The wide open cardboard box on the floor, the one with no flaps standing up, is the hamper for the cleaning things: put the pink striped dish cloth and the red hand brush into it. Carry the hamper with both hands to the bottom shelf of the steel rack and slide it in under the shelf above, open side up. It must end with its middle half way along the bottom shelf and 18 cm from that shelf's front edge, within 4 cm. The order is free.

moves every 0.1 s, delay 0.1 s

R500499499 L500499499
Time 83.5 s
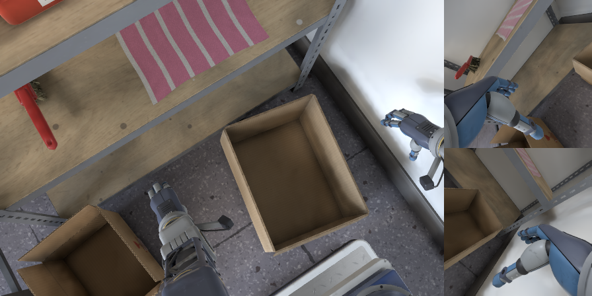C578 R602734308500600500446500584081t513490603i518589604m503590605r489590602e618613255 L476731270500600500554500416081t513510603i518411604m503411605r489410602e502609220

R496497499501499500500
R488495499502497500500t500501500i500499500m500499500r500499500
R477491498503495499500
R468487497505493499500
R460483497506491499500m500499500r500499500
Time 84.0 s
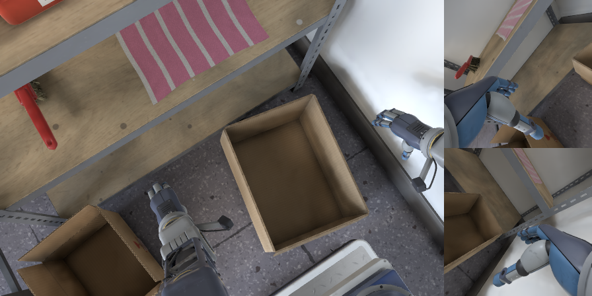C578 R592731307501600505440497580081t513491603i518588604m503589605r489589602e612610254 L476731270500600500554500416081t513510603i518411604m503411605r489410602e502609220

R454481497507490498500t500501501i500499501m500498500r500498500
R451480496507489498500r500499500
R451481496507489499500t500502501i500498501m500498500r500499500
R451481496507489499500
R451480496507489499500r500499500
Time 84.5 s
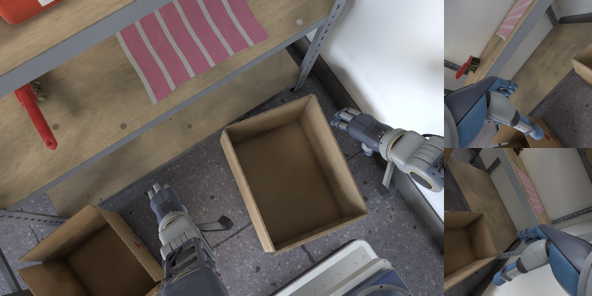C578 R566721306502598518425489565081t513492604i518586605m503587605r490587602e596603250 L476731270500600500554500416081t513510603i518411604m503411605r489410602e502609220

R451480496507489499500t500503501i500498501m500499500r500499500
R451481497507489499500t500508502i500495501m500497500r500498500
R452481497507489499500t500503501i500499500m500499500
R452481496507489499500t500509502i500497501m500497501r500498500
R452480496507489498500t500498500i500501500m500499500
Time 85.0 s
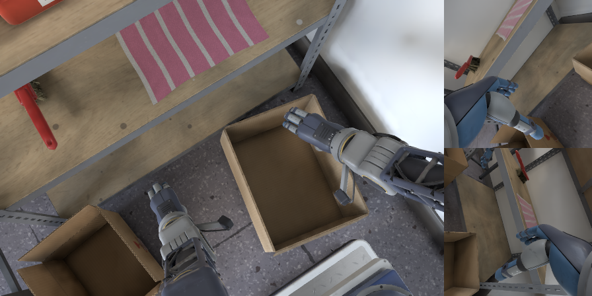C578 R539710305499595531413484547073t513498606i518583606m503585605r490585602e583600244 L476731270500600500554500416081t513510603i518411604m503411605r489410602e502609220

R451480497508489498500t500504501i500497501m500497500r500498500
R451480497508489499500t500498500i500501500m500500499r500499500
R452481496507489499500t500510501i500495501m500497500r500498500
R452482496507489499500t500497499i500501499m500499500r500499500
R451483497507489499500i500501499r500499500
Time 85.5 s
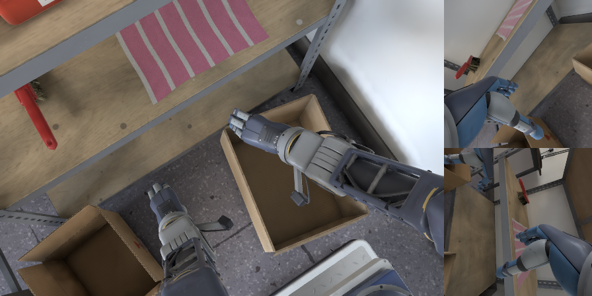C578 R512700303494590543405482525064t513504606i517578607m503581605r490583602e574599241 L476731270500600500554500416081t513510603i518411604m503411605r489410602e502609220

R451484498507489499500t500493498i500504498r500499500
R450486499507488499500t500497499i500504498
R450489500508488499500i500504498r500499500
R449492501508489499500i500506498r500499500
R449495502507489498500t500509501i500503499m500497500r500499500
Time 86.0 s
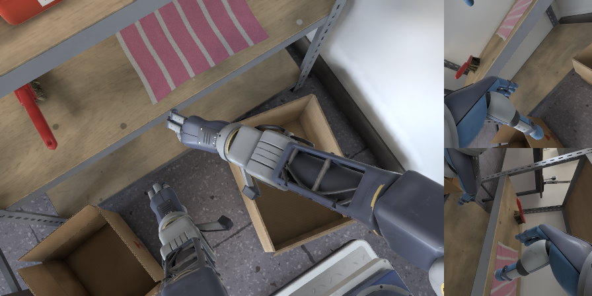C578 R484693304486584553401483501070t513497605i517579607m503581605r490582602e563602245 L476731270500600500554500416081t513510603i518411604m503411605r489410602e502609220

R449497503507489498500t500501500i500503498m500498500r500498500
R449499504508489499500i500503498m500499500r500499500
R449501505508489499500t500498499r500499500
R449501505507489499500
R450501505507489499500m500499500r500499500
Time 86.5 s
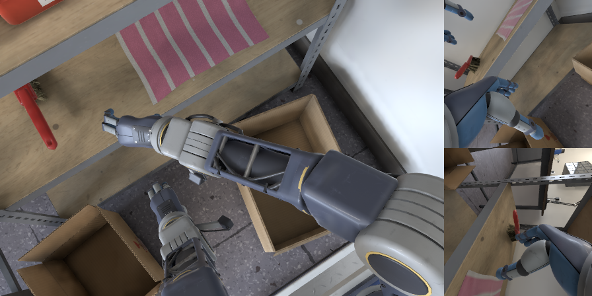C578 R455693307477577560403488479067t513500605i517579607m503580605r490580602e548612254 L476731270500600500554500416081t513510603i518411604m503411605r489410602e502609220

R450502505507489499500
R449502505507489499500t500505501i500505499m500498500r500499500
R449502505507489499500t500514501i501500500m500496500
R449501505508489499500t499500500i501503499m500499500r500499500
R451501505507489499500t500497499
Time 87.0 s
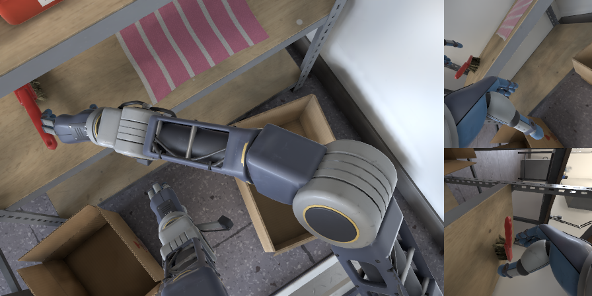C578 R426695310466569564410495458058t513508605i518580607m503577605r490579602e535631267 L476731270500600500554500416081t513510603i518411604m503411605r489410602e502609220

R455501505507490500500i500501499
R465501506505492500500i500498499
R476500502504495500500
R488499502t500499500i500497499
R496498499501499501500i500498500
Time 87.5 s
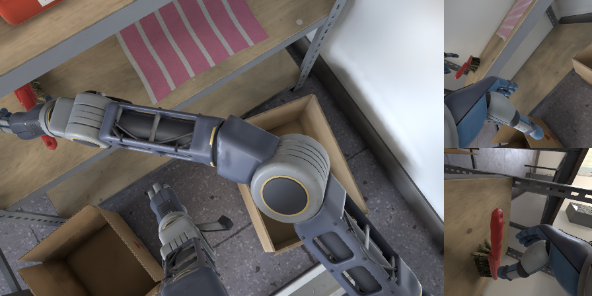C578 R409696312459564565415500447065t513501604i518579605m503578605r490579602e525651273 L476731270500600500554500416081t513510603i518411604m503411605r489410602e502609220

R500499500
hold
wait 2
R501498499
hold
R501498499
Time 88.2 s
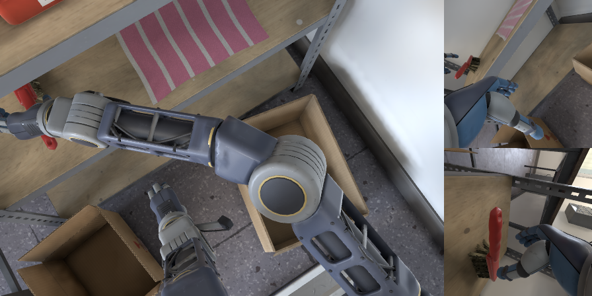C578 R409695312459564565416500446065t513501604i518578606m503578605r490579602e525651273 L476731270500600500554500416081t513510603i518411604m503411605r489410602e502609220

hold
hold
Rt500501500m500499500r500499500
R499502501i500499500
R498507504i500501500m500499500r500497500
R497512506500499500500t500507500i500497500m500498500
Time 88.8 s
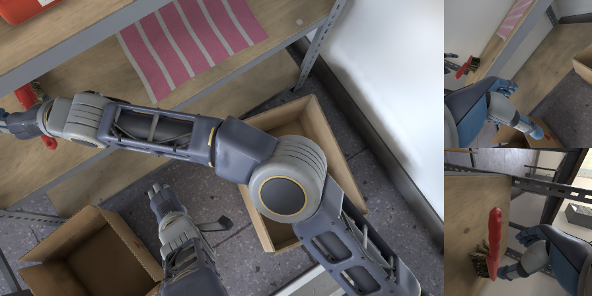C578 R409696313459564565416500446063t513501604i518577606m503577605r490578602e525653273 L476731270500600500554500416081t513510603i518411604m503411605r489410602e502609220

R496514508t500504500i500496500m500497500r500496500
R495516510t500511500i500494500m500497500
R495516509500499500500t500501500i500497500m500497500
R496513507t500505500i500498500
R497509505t500497500i500500499
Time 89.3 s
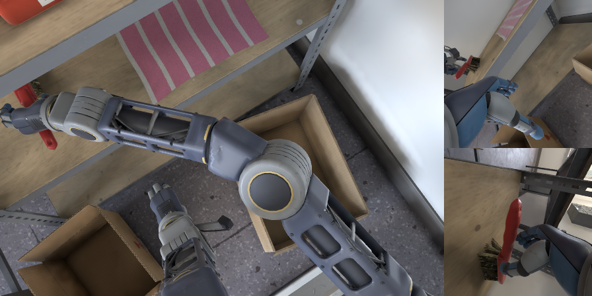C578 R406705318458564564416500445052t513509604i518573606m504573605r490574602e521665274 L476731270500600500554500416081t513510603i518411604m503411605r489410602e502609220

Ri500500499
Ri500501500
hold
Rt500505500i500494501m500495500r500495500
Ri500494500
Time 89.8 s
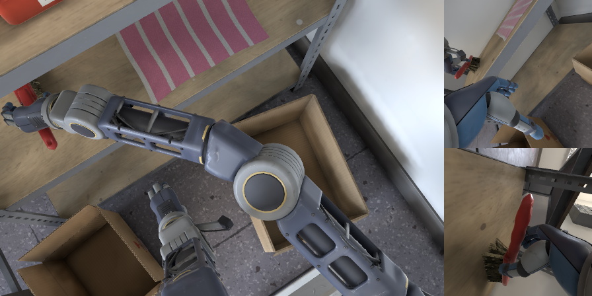C578 R405707318458564564417500445052t513507604i518572605m504572605r490573602e520666274 L476731270500600500554500416081t513510603i518411604m503411605r489410602e502609220

Rm500495500r500495500
Rt500504500i500495500m500495500r500495500
Rt500504500i500495500m500495500r500495500
Rt500504500i500495500m500495500r500495500
Rt500504500i500495500m500495500r500495500
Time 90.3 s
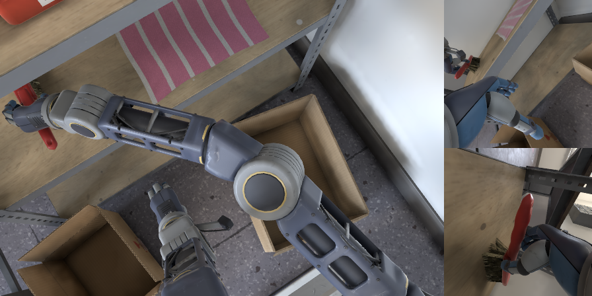C578 R405707318458564564417500445037t513514605i518563605m504564605r490565602e520666274 L476731270500600500554500416081t513510603i518411604m503411605r489410602e502609220

Rt500504500i500495500m500495500r500495500
Rt500504500i500495500m500495500r500495500
Rt500504500i500495500m500495500r500495500
Rt500504500i500495500m500495500r499495500
Rt500504500i500495500m499500500r499495500
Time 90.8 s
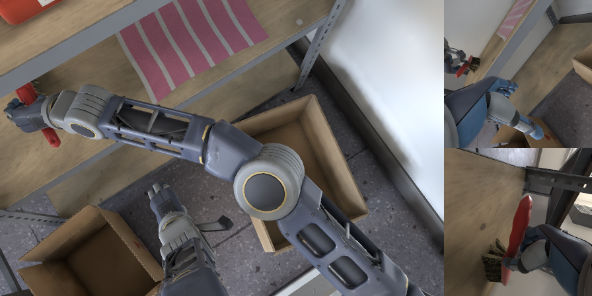C578 R405707318458564564417500445024t513520605i518556605m504557605r490557602e521666274 L476731270500600500554500416081t513510603i518411604m503411605r489410602e502609220

Rt500505500i500495500m500501500r500495500
Rt499500500i500495500r500495500
Rt500507498i500496498m500497499r500495500
Rt502522492i499488495m500493497
Rt504536484i499481492m500489496
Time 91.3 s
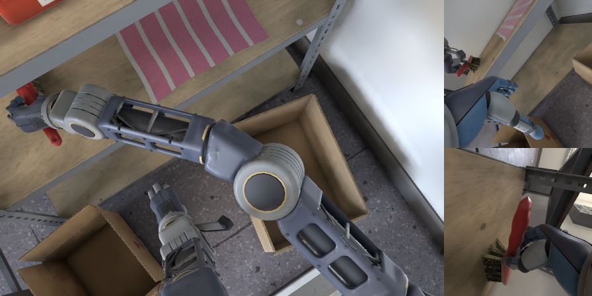C578 R405707318458564564417500445020t513522604i518552605m503557605r489550602e521666274 L476731270500600500554500416081t513510603i518411604m503411605r489410602e502609220

Rt505538481i499479490m501487495
Rt505536482i499478490m501486495r500499500
Ri499476489m501484493
Ri499476489
hold
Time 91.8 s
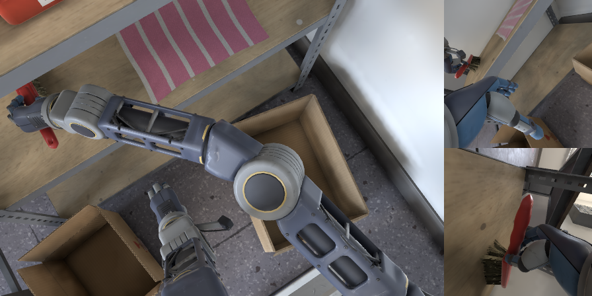C578 R405707318458564564417500445018t513525604i516553605m504558606r489549602e521666274 L476731270500600500554500416081t513510603i518411604m503411605r489410602e502609220

hold
R502493497
R504486494
R508473489
R512464484i500474488m500490496
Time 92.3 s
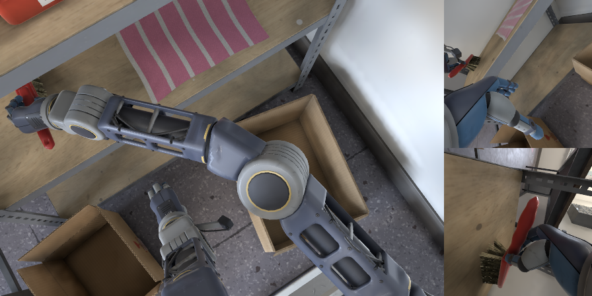C578 R407701316458564564417500445016t513526604i516554605m504554604r489549602e523659274 L476731270500600500554500416081t513510603i518411604m503411605r489410602e502609220

R522462482499502500500
R533469482497504500500
R543481483495506500500
R548493485494507499500
R551498488494508499500
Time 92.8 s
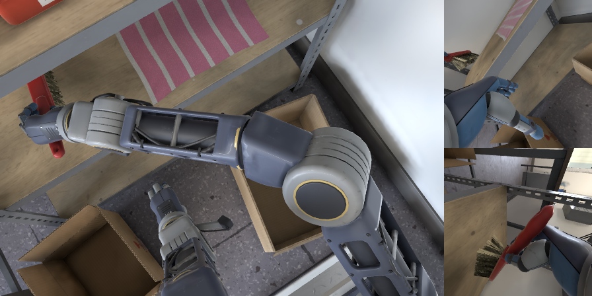C578 R426689307463569563412497452016t514525604i519553606m504554605r489549602e539630269 L476731270500600500554500416081t513510603i518411604m503411605r489410602e502609220

R551498488494508500500
R550497487494508500500
R550497487494507499500
R550497487494507499500
R550497487495508499500
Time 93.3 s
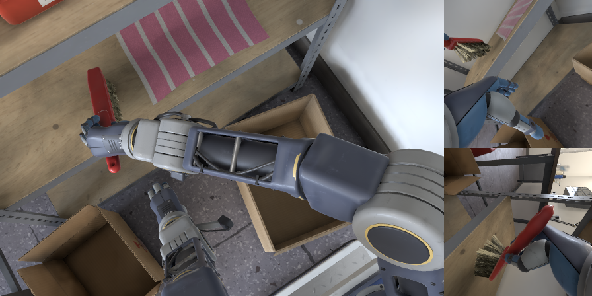C578 R454688300473576559406492466016t514525604i519553606m504554605r489549602e555611257 L476731270500600500554500416081t513510603i518411604m503411605r489410602e502609220

R549497487495508499500
R550497488494508500500
R550498488494507500500
R550500489494507499500
R549507492495508499500
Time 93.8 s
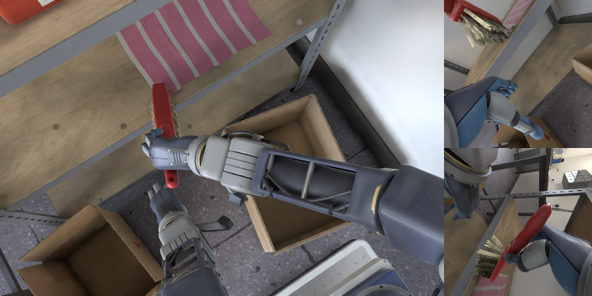C578 R482688293482583553402490482016t514525604i519553606m504554605r489549602e572601246 L476731270500600500554500416081t513510603i518411604m503411605r489410602e502609220

R547515497496509499500
R541524504497509499500
R535532510499508498500
R528537514500508498500
R524540517501508498500
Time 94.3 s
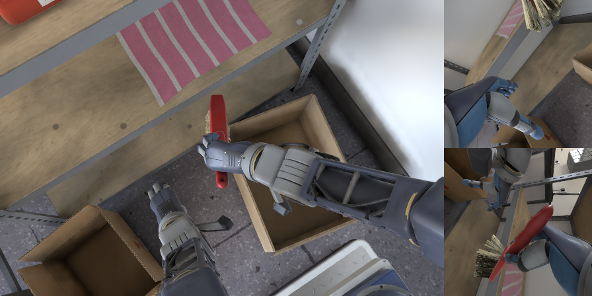C578 R503704296492586551400492498016t514525604i519553606m504554605r489549602e573600245 L476731270500600500554500416081t513510603i518411604m503411605r489410602e502609220

R523541518501507498500
R523541517502507498500
R526540513502507498500e491521533
R529539509502507498500e495523532
R533537505501508498500
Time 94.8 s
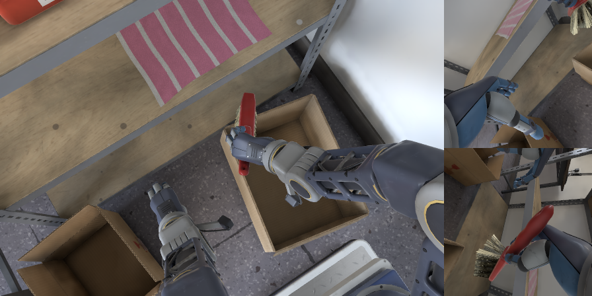C578 R518727305502585553401495512016t514525604i519553606m504554605r489549602e568611263 L476731270500600500554500416081t513510603i518411604m503411605r489410602e502609220

R535536501501508498500
R537534499502508498500
R538533498502508497500
R536531497501507498500
R532528497501506498500
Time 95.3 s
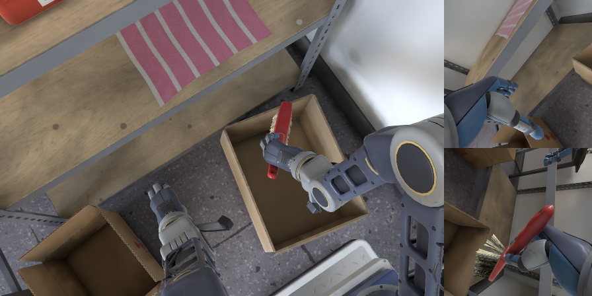C578 R538746305513584553403499526016t514525604i519553606m504554605r489549602e569626278 L476731270500600500554500416081t513510603i518411604m503411605r489410602e502609220

R523520498501505498500
R514512499501503499500
R506505499t503533483
R502500499501501500500
hold
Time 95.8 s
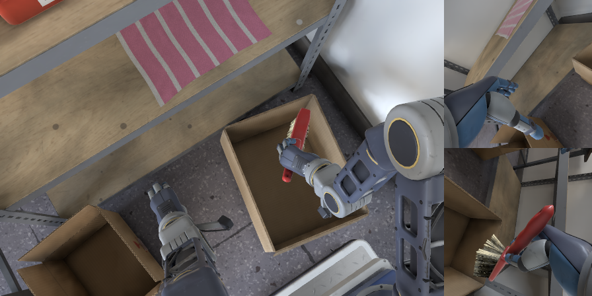C578 R545753304517583553405500531016t513525604i519553606m504554605r489549602e570633284 L476731270500600500554500416081t513510603i518411604m503411605r489410602e502609220

hold
hold
hold
R500499500
R499499500
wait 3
R500505500
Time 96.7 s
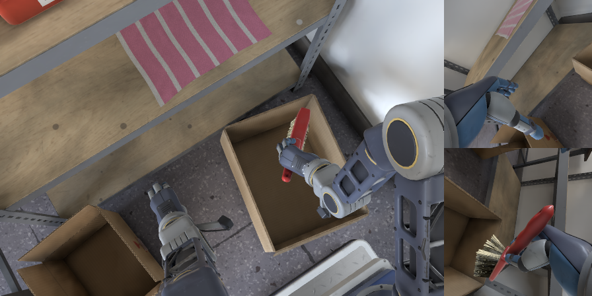C578 R545753304517583553405500531016t513525604i519553606m504554605r489549602e570633284 L476731270500600500554500416081t513510603i518411604m503411605r489410602e502609220

R500514500
R501528499e499533519
R501540499
R500548499
R500551499
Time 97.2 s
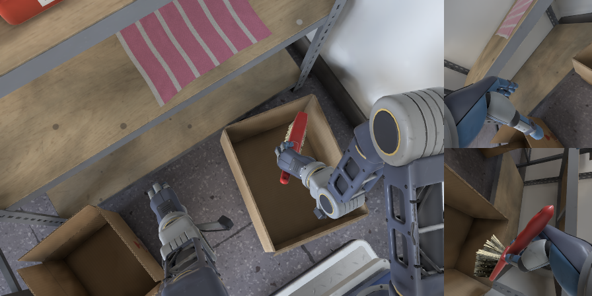C578 R545768304517583553405500531016t513525604i519553606m504554605r489549602e568652294 L476731270500600500554500416081t513510603i518411604m503411605r489410602e502609220

R500552499
R500552499e498558511
R500552499500499500500t505533483i498474487m500489495e500556507
R500551499e499554503 Le500500501
R500551499e498553499
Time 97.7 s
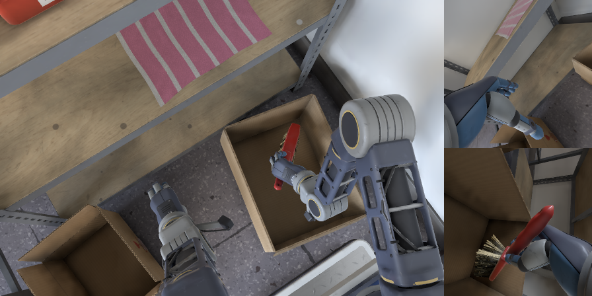C578 R545798304517583553405500531016t513525604i518553605m504554605r489549602e566683299 L476731270500600500554500416081t513510603i518411604m503411605r489410602e502609220

R501551499e499552496
R500547499e500546494
R500542499
R500533500
R501526499
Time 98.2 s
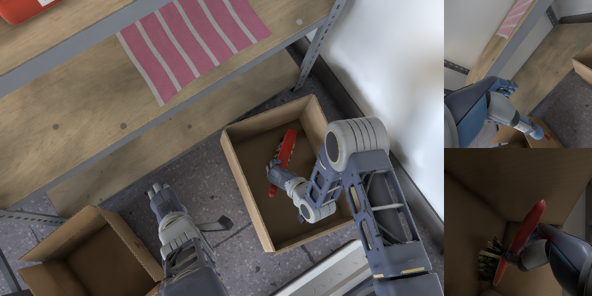C578 R545824304517583553405500530016t514525604i517553605m503553604r489549602e566707296 L476731270500600500554500416081t513510603i518411604m503411605r489410602e502609220

R501522500t503534483m500491497
R500521500
R500518500
R500514499t502526489i500480491m501494498
R500508500t500510497i500493498m500498499
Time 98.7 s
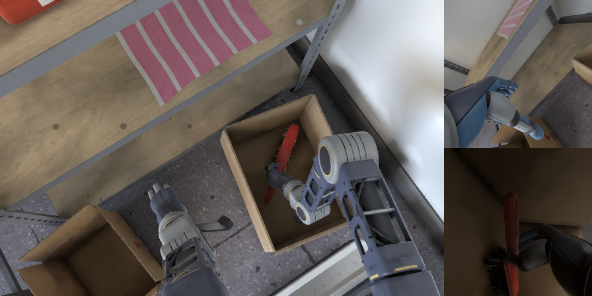C578 R545836304517582554405500530016t514525604i517553605m503553604r489548602e566717292 L476731270500600500554500416081t513510603i518411604m503411605r489410602e502609220

Rt500499500i499501500m500501500r500501501
Rt501497500i498504500m500503500r500504501
Rt501496500i499506500m500504500r500506501
Rt501486500i499515500m500514501r499519500
Rt499486500i500513500m500517501r500520500
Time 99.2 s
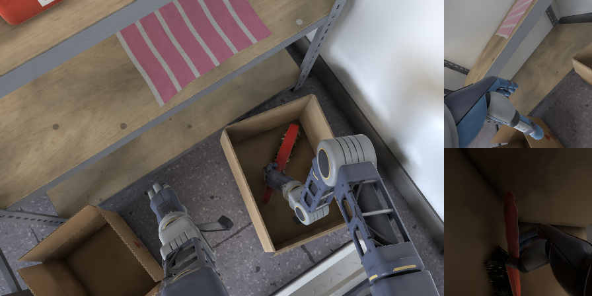C578 R545837304517582554405500530025t514521604i518558606m503558604r489552602e566718292 L476732270500600500554500416081t513510603i518411604m503411605r489410602e502609220

Rt499491500i500508499m500517500r501519499
Rr502507500
Rt499501500m500501500r501500500
Rm500494500r500497501
Rm500492501r500497500
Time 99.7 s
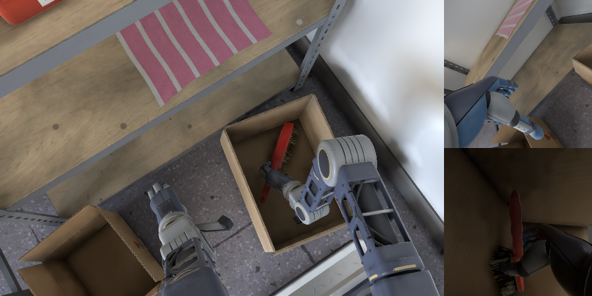C578 R545837304517583553405500531049t513510604i517568605m503575605r490571602e566718292 L476731270500600500554500416081t513510603i518411604m503411605r489410602e502609220

hold
hold
Rm500498500
R500498500i500500501
R500492500m500498500
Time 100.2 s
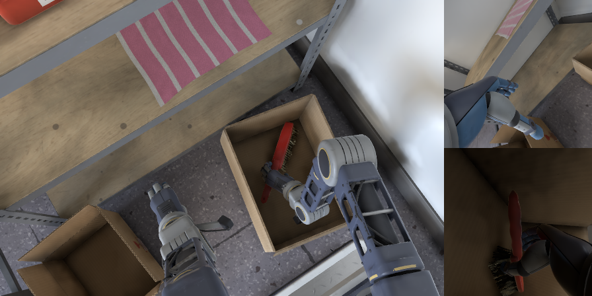C578 R545837304517583553405500530046t513510604i517568605m503569605r490569602e566718292 L476731270500600500554500416081t513510603i518411604m503411605r489410602e502609220

R500483500m500499499
R500469500m500500499e502473510
R500457500t500499500m500501500r500501500e502463512
R500450500e500454512
R501447500i500501500e500450510
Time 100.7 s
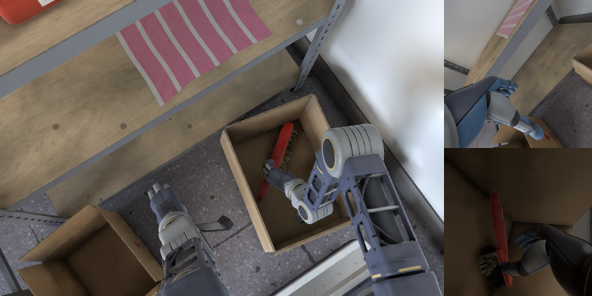C578 R545822304517583553405500530046t512510604i517568606m503568605r490569602e566701297 L476731270500600500554500416081t513510603i518411604m503411605r489410602e502609220

R501445500e501448507
R500445500m500501500e501447504 Le500500500
R500445500e502447500
R500445500
R498445501499501500500
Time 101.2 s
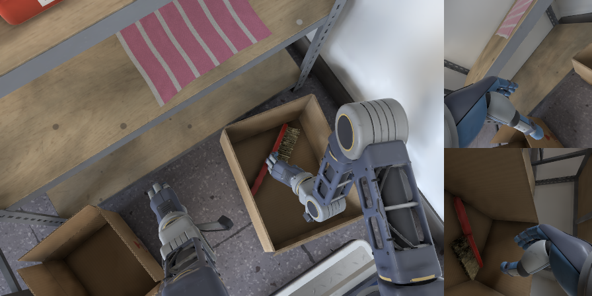C578 R545792304517583553405500531047t512510604i517569606m503569605r490569602e567672298 L476731270500600500554500416081t513510603i518411604m503411605r489410602e502609220

R495446503497502501500t500499500
R492446506495503502500
R489447510494505503500
R486448512493507504500e509440472
R485448513491508504500e511444468
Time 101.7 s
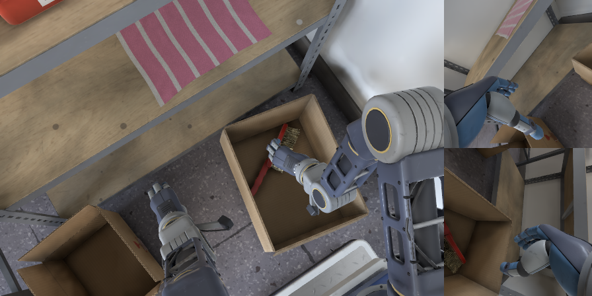C578 R541763307517587545407499537048t512509604i517569606m503570605r490569602e569638287 L476731270500600500554500416081t513510603i518411604m503411605r489410602e502609220

R484448514490508504500
R483448514490507504500
R483449514491507504500
R484449515491508505500
R483449515490508505500
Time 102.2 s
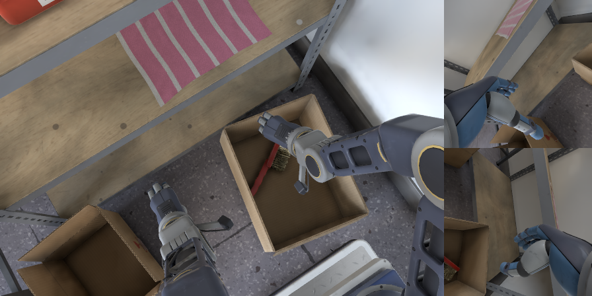C578 R532735314515595527413500550048t512509604i517569606m503570605r490569602e574614268 L476731270500600500554500416081t513510603i518411604m503411605r489410602e502609220

R482450516490508504500
R479454520491508504500
R476459525492509505500
R472467530493509504500
R469475535495509504500
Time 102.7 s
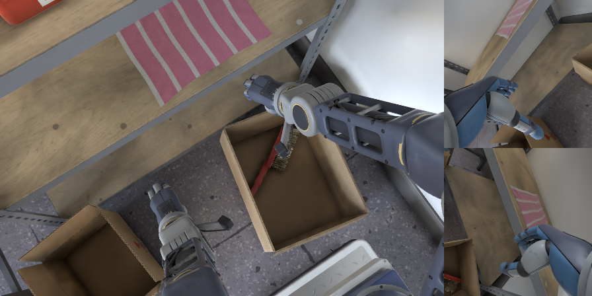C578 R520711325509599508423502563048t512509604i517569606m503570605r490569602e572608260 L476731270500600500554500416081t513510603i518411604m503411605r489410602e502609220

R467484539497509504500
R467492541498509503500
R466498541499508503500
R466501541500508502500
R467502542500508502500
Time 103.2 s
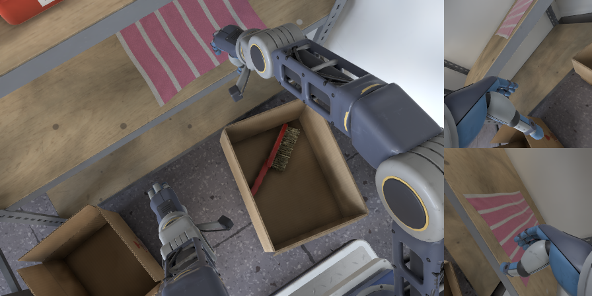C578 R502705347504600501434502575048t512509604i517569606m503570605r490569602e555621270 L476731270500600500554500416081t513510603i518411604m503411605r489410602e502609220

R466502541501508503500
R468502540501507503500
R471501536500506502500
R479500527500505501500
R487499517501503501500
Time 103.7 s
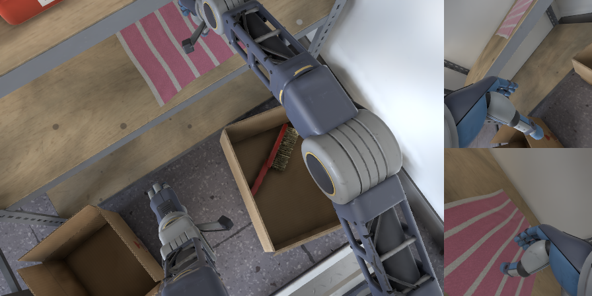C578 R485707368501600499444501583048t512509604i517569606m503570605r490569602e540645281 L476731270500600500554500416081t513510603i518411604m503411605r489410602e502609220

R494498508
R498499502501501501500
hold
hold
hold
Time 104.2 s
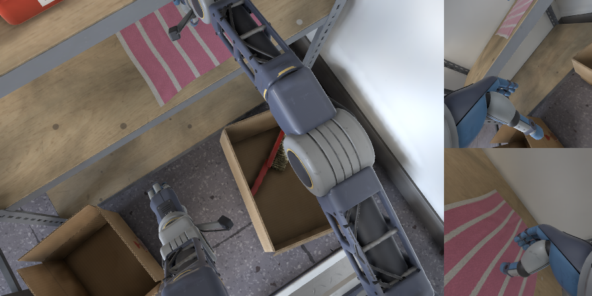C578 R482707371500600500446500584048t512509604i517569606m503570605r490569602e539649282 L476731270500600500554500416081t513510603i518411604m503411605r489410602e502609220

hold
R501498499
hold
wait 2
R501503499
R501509499
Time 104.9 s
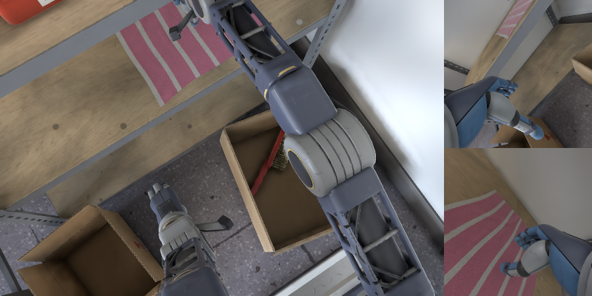C578 R482707371500600500446500584048t512509604i517569606m503570605r490569602e539648282 L476731270500600500554500416081t513510603i518411604m503411605r489410602e502609220

R501513500
R500516500
R500518499
R500517499
R500514499
